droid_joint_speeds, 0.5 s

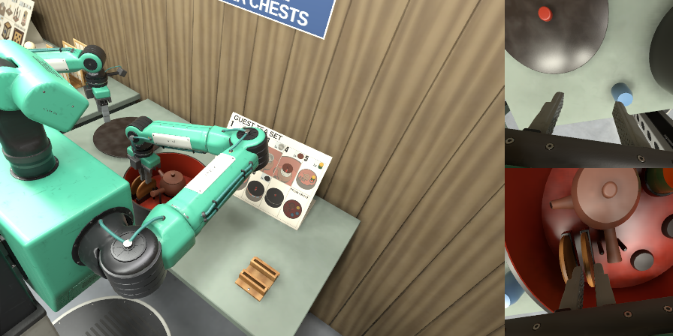R joints 97 0 -103 105 -87 76 -76, 401 128 106, 0 0 -100, 0 -100 0, 15. L joints 103 78 -92 123 98 -97 25, 445 391 229, 0 -1 -100, -34 -94 1, 66. Torso joints 624. Base. Camera -119 -559 929, 67 35 -66, 57 -81 15

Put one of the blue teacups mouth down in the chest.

[0.21, 0.40, 0.15, 0.31, 0.21, 0.13, -0.11, 0.87, -0.22, 0.02, -0.08, 0.35, -0.19, 0.22, -0.67, 0.27, 0.000, 0.000, 0.000, 0.000]
